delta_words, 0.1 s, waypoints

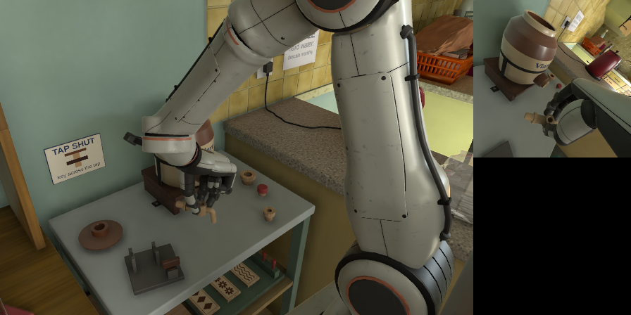R -68 566 717, -2 100 2, 53 0 85, 15, tips 21 46 176, 35 82 179, 8 83 177, -15 61 80, -31 59 73. Base. Camera 699, 2 52 86, 100 -4 0

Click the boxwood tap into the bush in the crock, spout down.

R right 34 away 30 cw 14 close 15t505528491i496485495m500488494r500501500l501500501
